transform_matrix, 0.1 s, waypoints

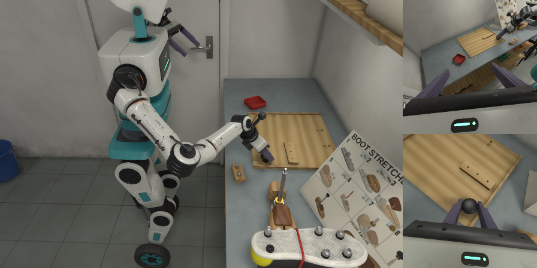R 562 -121 39, 48 28 -83, 51 -86 0, 46. L 203 378 321, 74 -32 -59, -41 -91 -2, 128. Base. Camera 376 -1037 843, -8 79 -60, 100 7 -4
right matrix: 0.716 0.508 0.479 0.562 0.423 -0.861 0.281 -0.121 0.555 0.002 -0.832 0.039; gripper: 0.046
left matrix: 0.538 -0.405 0.739 0.203 -0.254 -0.914 -0.316 0.378 0.804 -0.018 -0.595 0.321; gripper: 0.128
base: 0.000 0.000 0.000

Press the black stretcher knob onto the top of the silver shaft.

right matrix: 0.717 0.504 0.481 0.562 0.419 -0.864 0.280 -0.122 0.557 0.001 -0.831 0.039; gripper: 0.036
